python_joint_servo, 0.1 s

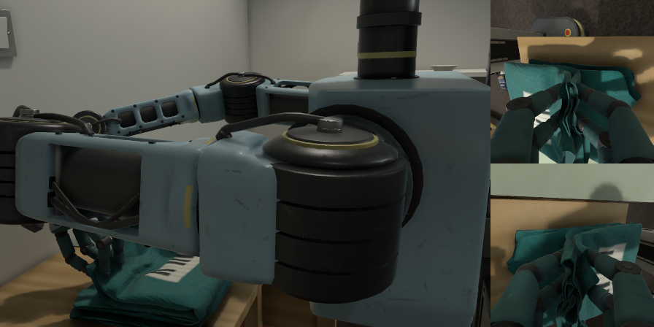R joints 96 18 -105 62 -62 102 39, 483 -119 95, -45 -4 -89, -89 -7 45, 1, tips 19 -3 131, 19 14 131, -19 10 132, -19 -8 131. L joints 93 4 -100 52 -61 100 53, 472 12 95, -45 -3 -89, 89 7 -45, 1, tips 19 6 131, 19 -12 132, -19 -13 132, -19 4 132. Torso joints 546. Base. Camera 24 493 413, 37 -90 -25, -93 -37 -3
right.servo_j([1.674, 0.307, -1.833, 1.076, -1.087, 1.786, 0.672])
right.gripper.move(0.001)
right.move_thumb(0.019, -0.003, 0.131)
right.move_index(0.019, 0.014, 0.131)
right.move_middle(-0.019, 0.010, 0.132)
right.move_ring(-0.019, -0.008, 0.131)
left.servo_j([1.617, 0.062, -1.747, 0.907, -1.057, 1.753, 0.925])
left.gripper.move(0.001)
left.move_thumb(0.019, 0.006, 0.131)
left.move_index(0.019, -0.012, 0.132)
left.move_middle(-0.019, -0.013, 0.132)
left.move_ring(-0.019, 0.004, 0.132)
torso.move(0.546)
base.move(0.000, 0.000, 0.000)

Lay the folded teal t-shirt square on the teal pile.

right.servo_j([1.659, 0.288, -1.837, 1.035, -1.094, 1.785, 0.650])
right.move_thumb(0.019, 0.024, 0.112)
right.move_index(0.019, -0.026, 0.103)
right.move_middle(-0.019, -0.029, 0.101)
right.move_ring(-0.019, 0.032, 0.099)
left.servo_j([1.602, 0.039, -1.753, 0.857, -1.065, 1.756, 0.897])
left.gripper.move(0.000)
left.move_thumb(0.019, -0.023, 0.112)
left.move_index(0.019, 0.028, 0.102)
left.move_middle(-0.019, 0.027, 0.103)
left.move_ring(-0.019, -0.037, 0.097)
